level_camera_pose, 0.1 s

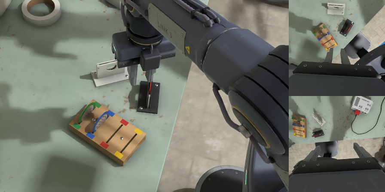R 109 600 752, 0 100 0, 26 0 96, 110. L 40 693 517, 0 100 0, 95 0 31, 24. Camera 884, 6 83 56, 100 -7 0
R527650438500600500526500596110 L510673379500600500595500531024

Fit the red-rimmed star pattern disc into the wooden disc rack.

L515680392500600500600500508024
